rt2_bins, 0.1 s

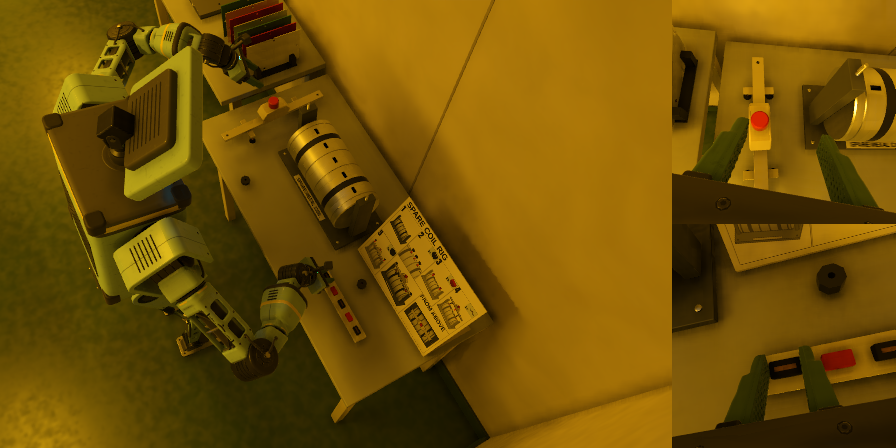R 449 -339 49, 63 0 -77, 1 -100 0, 29. L 502 289 329, 63 -11 -77, -18 -98 0, 65. Base. Camera 3 -855 1826, 28 34 -90, 87 -48 9

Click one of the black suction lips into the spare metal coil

0 130 134 138 128 128 128 255 128 128 128 128 128 128 105 128 128 128
